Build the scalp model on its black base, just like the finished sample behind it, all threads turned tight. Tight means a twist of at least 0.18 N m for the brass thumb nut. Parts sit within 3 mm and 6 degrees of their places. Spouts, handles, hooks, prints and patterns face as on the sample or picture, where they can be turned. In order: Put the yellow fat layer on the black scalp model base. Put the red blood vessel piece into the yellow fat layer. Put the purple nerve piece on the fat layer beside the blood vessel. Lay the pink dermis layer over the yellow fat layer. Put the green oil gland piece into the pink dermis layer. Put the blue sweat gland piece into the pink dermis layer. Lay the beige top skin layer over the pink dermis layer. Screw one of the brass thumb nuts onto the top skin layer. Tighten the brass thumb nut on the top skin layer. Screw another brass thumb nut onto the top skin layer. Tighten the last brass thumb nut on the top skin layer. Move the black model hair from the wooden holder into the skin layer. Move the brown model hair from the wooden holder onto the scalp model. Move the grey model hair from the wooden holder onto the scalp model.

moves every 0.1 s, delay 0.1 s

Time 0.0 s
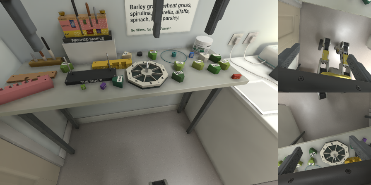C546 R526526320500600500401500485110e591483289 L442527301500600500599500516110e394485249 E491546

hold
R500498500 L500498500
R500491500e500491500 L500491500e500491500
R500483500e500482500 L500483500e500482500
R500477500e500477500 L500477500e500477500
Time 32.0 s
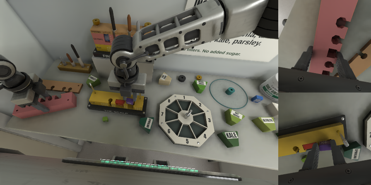C557 R494602309500600501599501487028e560520306 L406614309500600499475501597052e374530252 E505557

hold
L500500500500500500500
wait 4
R501499499
R502500498
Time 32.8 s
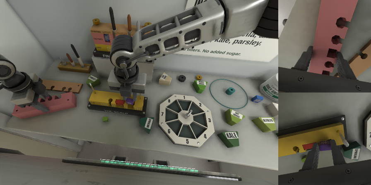C557 R494602309500600501599500487028e561520305 L406614309500600499475501597052e374529252 E505557

R502502499
R501505500499500500500
R500506500
R500508500
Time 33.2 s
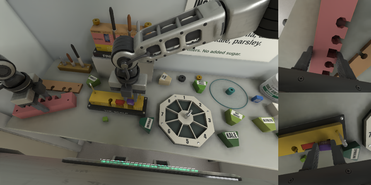C557 R494602309500600500599500487028e561520305 L406614309500600499475501597052e374530252 E505557

R500510500
R500500500
hold
hold
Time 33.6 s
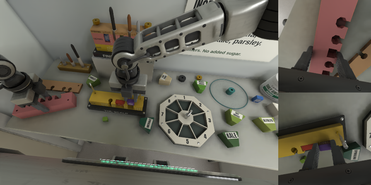C557 R494602309500600500599500487027e561521305 L406614309500600499475501597052e374529252 E505557

hold
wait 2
R499495500
R499491500501500499500
R499493501
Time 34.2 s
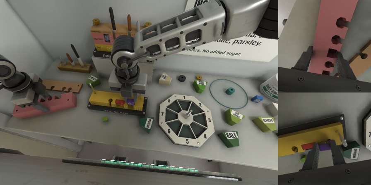C557 R494602309500600500599500487027e561520305 L406614309500600499475501597052e374529252 E505557

R499499500
R499503500
R500504500
hold
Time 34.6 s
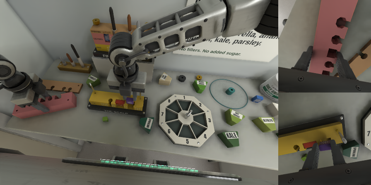C557 R494600309501600501599499487027e560519305 L406614309500600499475501597052e374529252 E505557

hold
hold
R500501500
R500503499
R500505499
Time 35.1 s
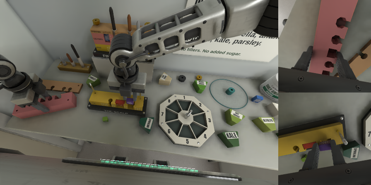C557 R494601309501600501599499487027e561520305 L406614309500600499475501597052e374529252 E505557

R500506499
R500507500
R500509500500501500500
R500500500500500500500
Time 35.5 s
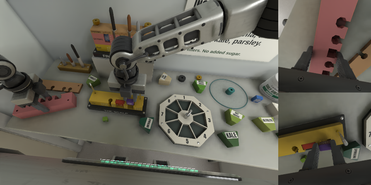C557 R494602309501600501599499487027e560520306 L406614309500600499475501597052e374530252 E505557

hold
hold
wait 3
R499500500
R499499500500501500500
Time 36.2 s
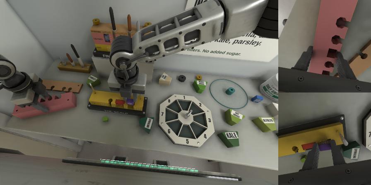C557 R494602309501600501599499487027e560520305 L406614309500600499475501597052e374529252 E505557

hold
R500502499
R500505499
R500507499
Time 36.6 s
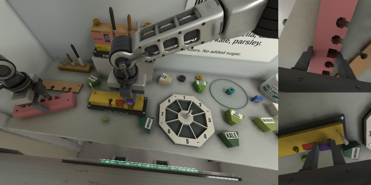C557 R494602309501600501599499486027e560520305 L406614309500600499475501597052e374529252 E505557

R500509500
R500500500
hold
hold
hold
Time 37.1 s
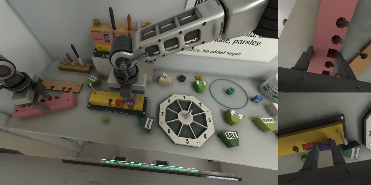C557 R494602308501600501599500486027e560520305 L406614309500600499475501597052e374529252 E505557

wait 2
R499496500501500500500
R499492501503500500500
R500492502508499500500
R500495502511499499500
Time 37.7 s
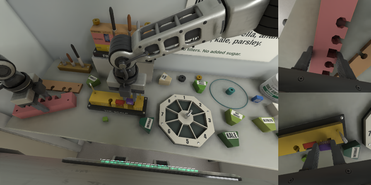C557 R494600309501600503599500486027e560519305 L406614309500600499475501597052e374529252 E505557

R500498501508500499500
R500501501
R500503501501500500500
R500504500
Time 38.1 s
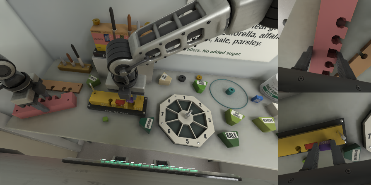C557 R494599309501599514599500486027e559516305 L406614309500600499475501597052e374530252 E505557

hold
hold
hold
R500501500
R501503499
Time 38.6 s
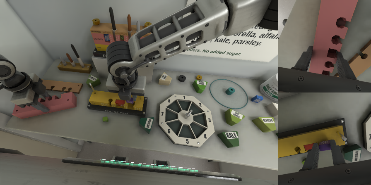C557 R494600309501599514599500486027e559516305 L406614309500600499475501597052e374529252 E505557

R502505498
R501506499
R500506500
R500507500
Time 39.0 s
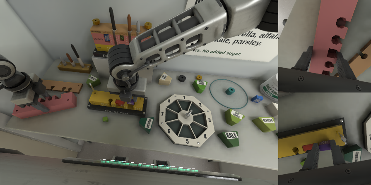C557 R494602309501599514599500486027e559517305 L406614309500600499475501597052e374530252 E505557

R500509500
R500500500
hold
R499500501
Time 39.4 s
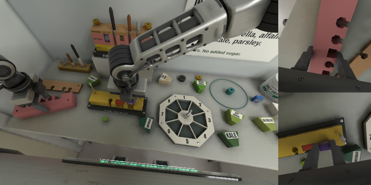C557 R494602309501599514599501486027e559517305 L406614309500600499475501597052e374529252 E505557

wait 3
R499500500
R498499501
hold
R498502501
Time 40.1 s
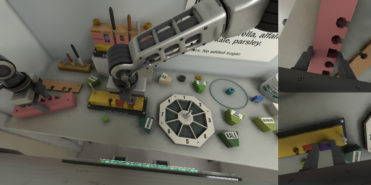C557 R494602309502599514599500486027e558517305 L406614309500600499475501597052e374529252 E505557

R499505501
R499507501
R500500501500500500500
R499500501
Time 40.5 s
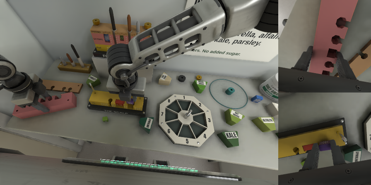C557 R494602309502599514599500487027e558517305 L406614309500600499475501597052e374530252 E505557

hold
hold
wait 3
R501500499
R502499498
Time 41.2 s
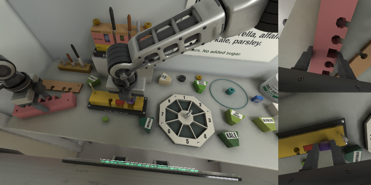C557 R494602309502599514599500486027e558517305 L406614309500600499475501597052e374530252 E505557

R501500498
R500501499
R500502499
hold
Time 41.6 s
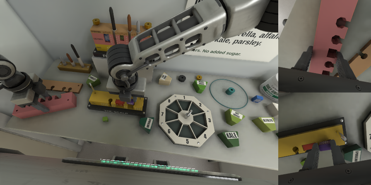C557 R494602309502599514599500486027e558517305 L406614309500600499475501597052e374529252 E505557

R501501500
R500502501
R500503501
R500505501
R500507500
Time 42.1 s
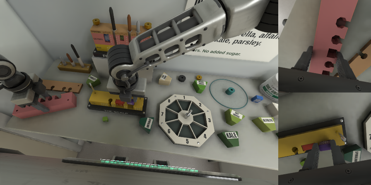C557 R494602309502599514599500487027e558517305 L406614309500600499475501597052e374530252 E505557

R499510500
R499496501
hold
hold
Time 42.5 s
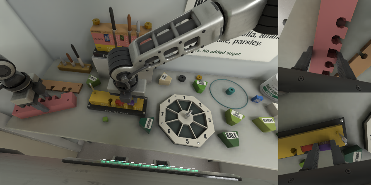C557 R494603309502599514599500487027e558518305 L406614309500600499475501597052e374530252 E505557

hold
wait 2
R500499500499500501500
R500499501496500502500
R501501501495500502500
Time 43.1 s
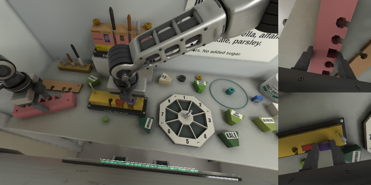C557 R494602309501599513599500487027e559518305 L406614309500600499475501597052e374529252 E505557

R501504500
R500505500
R500506500
R500506500
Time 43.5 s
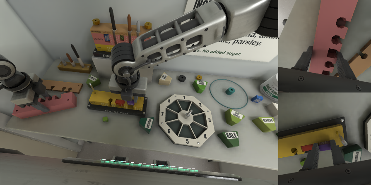C557 R494604309500600509599501487027e560519305 L406614309500600499475501597052e374529252 E505557

R500506499
R500506499
R500506500
hold
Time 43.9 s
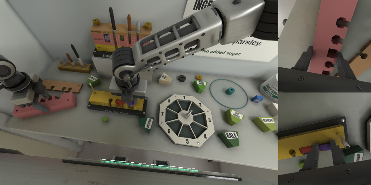C557 R494606309500600509599501486027e560521305 L406614309500600499475501597052e374529252 E505557

R500501500
hold
hold
R500500500500500500511 L500493500
R500499500 L501485500500502500500
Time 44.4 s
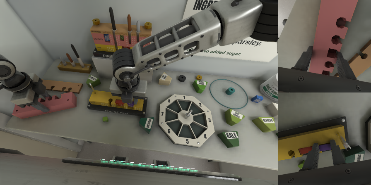C557 R494607309500600509599501487028e560522305 L406614309500600499475501597052e374529252 E505557

R500494500 L505470501500508500500
R500486500 L511458501500515500500
R501473500 L520451501500526500500
R503462500 L527450501500537500500
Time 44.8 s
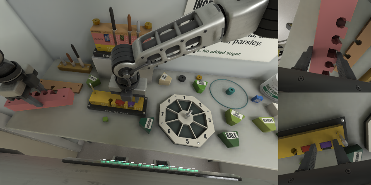C557 R495603309500600509599501487038e560520305 L410600309500600499492501600052e373529249 E505557

R511460501 L531452502500543500500
R521464501499501500500 L533457502500546500500
R535475502 L534469502500547500500
R547487503499502500500 L534482502500547501500e508487528
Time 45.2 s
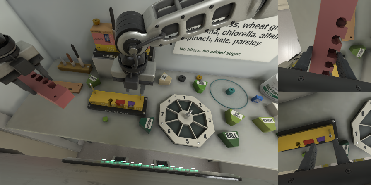C557 R501586309500600509599501486038e568511303 L423581310500600500554500584052e374527255 E505557

R556496504499502500500 L534492502500547501500e509486529
R559499504499502500503e554497478 L533496502500547500500
R560500503499502500500e553499473 L534499501500547500500
R560500503499502500500e551501468 L534500502500547500500
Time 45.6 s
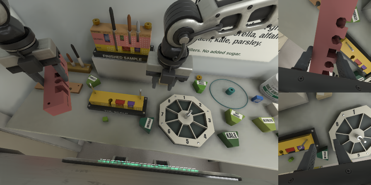C557 R525585311500600507599502483041e590509296 L437578310499600500596501528052e378521267 E505557

R560501504498502500500 L534500502500547500500
R560500504 L533499502500547500500
R560500503499502499500 L533498502500547500500
R560500503499502499500 L533498502500547500500
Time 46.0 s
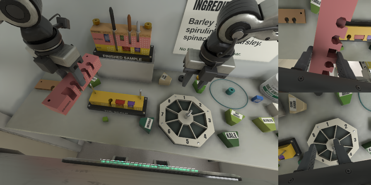C557 R551585312499600506598502481041e611510281 L452578311499600500591501459052e385517281 E505557

R560500504499502500500 L534499502500547500500e523492527
R560500504499502500500 L534499502500547500500e525493526
R560500504499502500500 L533498502500546500500e525495524
R559500504499502500500 L531499501500545500500e526497522
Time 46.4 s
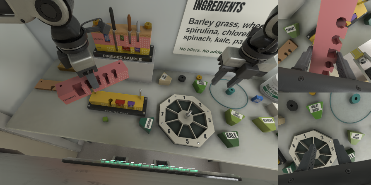C557 R577585314499600504597502477041e625515262 L466578312499600501542501409052e396515293 E505557

R559500504499502499500 L527499501500538499500e522498517
R560501504499502499500 L522500501500530499500e518500513
R560505503 L513503501500519500500e510501508
R558512503499501500500 L506507501501509500500
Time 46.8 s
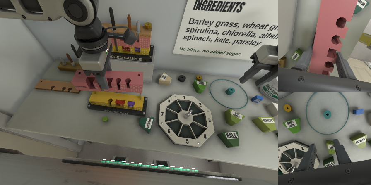C557 R603585316499600503597501474041e630520249 L477578313500600500491500400052e406514301 E505557

R555523503499502500500 L502507500
R551533504499502500500 L500504500
R543540503 L500501500
R533540502500501499500
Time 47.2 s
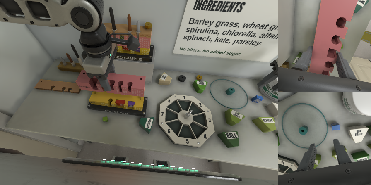C557 R626596317498600501596502472041e631523246 L478581313500600501486501401052e407515302 E505557

R519531502
R508520502
R502511501
R500506500
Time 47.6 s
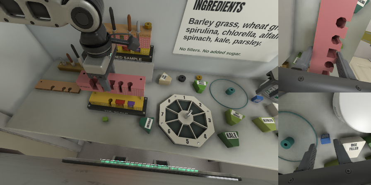C557 R634608318499600501596501471041e630526250 L478581313500600501487501401052e407516302 E505557

hold
R500501500
hold
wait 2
L500501499500501500500
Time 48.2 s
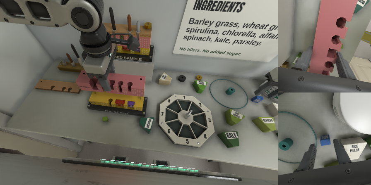C557 R633609318499600501596501471041e630526251 L478581313500600501487501401052e407516302 E505557

L499504499
L499505499500501500500
L500504499
L500504499
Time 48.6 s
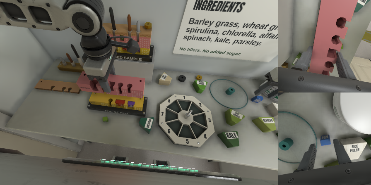C557 R633609318499600501596501471041e630526251 L478583313500600501485501401052e407516302 E505557

L500505500
L500505500
L500505500
L500504500
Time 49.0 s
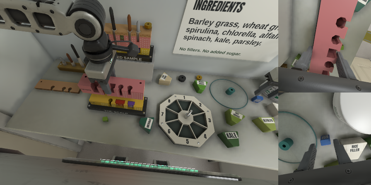C557 R633609318499600501596501471041e630526251 L478586312500600501485501401052e407518303 E505557

L500503500
hold
hold
L500499500
L500504500
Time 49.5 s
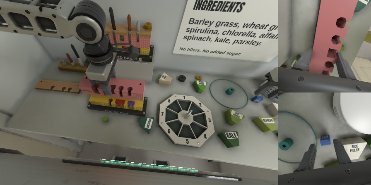C557 R633609318499600501596501471041e630526251 L478587313500600501485501401052e407519303 E505557

L500511500
L500521500
L500526500
L500523500
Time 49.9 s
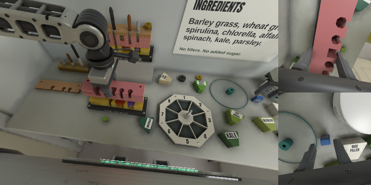C557 R633609318499600501596501471041e630526251 L478592313500600501485501401052e408521304 E505557

L500515500
L500508500
L500504500
hold
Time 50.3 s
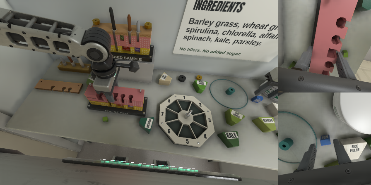C557 R633609318499600501596501471041e630526251 L478600313500600501485501401052e409526304 E505557

hold
L500500500500500500510
hold
hold
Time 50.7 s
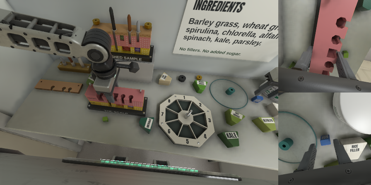C557 R633609318499600501596501471041e630526251 L478601313500600501485501401054e409526304 E505557

hold
hold
L500495499e500492500
L500487499e499491499
L500477499500501500500e496488497
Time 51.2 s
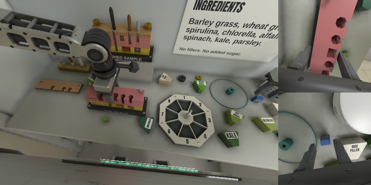C557 R633609318499600501596501471041e630526251 L478600312500600501485501401062e409525304 E505557

L499471499500503500500e495487496
L498475495500510500500e496487496
L495484491500518500500
L492493486500528500500
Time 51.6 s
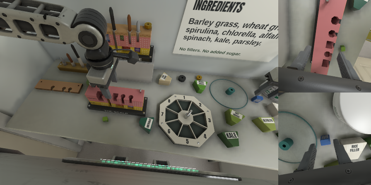C557 R633609318499600501596501471041e630526251 L477590312500600501479501402062e407520303 E505557

L490498482500537500472
L489504479500542501500
L489510478500543501500
L489521478499542500500e490508493
